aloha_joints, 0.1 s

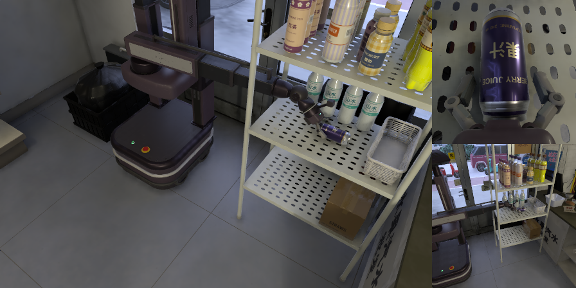R joints -94 148 154 -15 -37 -170, 11 938 20, 10 81 -58, 99 -3 13, 70. Torso joints 325. Camera 1052 1093 912, -59 -39 -71, -56 83 0
[-1.645, 0.148, 0.154, -0.269, -0.640, -2.967, 1.00, 0.325]

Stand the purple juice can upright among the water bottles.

[-1.645, 0.147, 0.154, -0.269, -0.638, -2.967, 0.58, 0.325]
